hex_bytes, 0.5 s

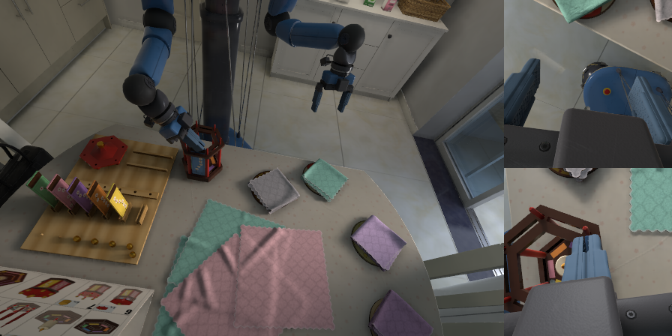R -76 583 481, 64 76 -9, -13 -1 -99, 4. L 356 525 667, 4 97 -26, -99 0 -16, 94. Base. Camera 768, 13 81 58, 99 -15 0

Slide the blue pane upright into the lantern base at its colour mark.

79E7FD866800800800FED800800800800800800000800800800
